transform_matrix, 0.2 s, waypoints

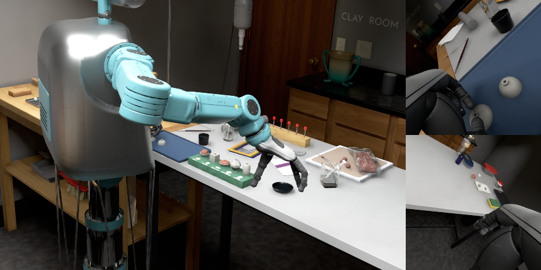R 323 -504 222, 0 1 -100, 91 -42 0, 96, tips 15 -12 123, 21 106 124, 4 106 125. L 303 422 10, 0 0 -100, -94 -35 0, 8, tips 18 -31 106, 18 -64 108, 6 -44 74. Base. Camera -394 -1588 829, 39 85 -35, 91 -41 4
right matrix: 0.420 0.907 0.000 0.323 0.907 -0.420 0.007 -0.504 0.006 -0.003 -1.000 0.222; gripper: 0.096; thumb: 0.015 -0.012 0.123; index: 0.021 0.106 0.124; middle: 0.004 0.106 0.125
left matrix: 0.348 -0.937 0.000 0.303 -0.937 -0.348 0.003 0.422 -0.003 -0.001 -1.000 0.010; gripper: 0.008; thumb: 0.018 -0.031 0.106; index: 0.018 -0.064 0.108; middle: 0.006 -0.044 0.074
base: 0.000 0.000 0.000

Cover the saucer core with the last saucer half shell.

right matrix: 0.412 0.911 0.000 0.324 0.911 -0.412 0.006 -0.504 0.005 -0.002 -1.000 0.223
left matrix: 0.345 -0.939 0.005 0.303 -0.939 -0.345 0.002 0.422 0.000 -0.005 -1.000 0.011; gripper: 0.001; thumb: 0.018 -0.036 0.106; index: 0.019 -0.059 0.108; middle: 0.006 -0.044 0.075
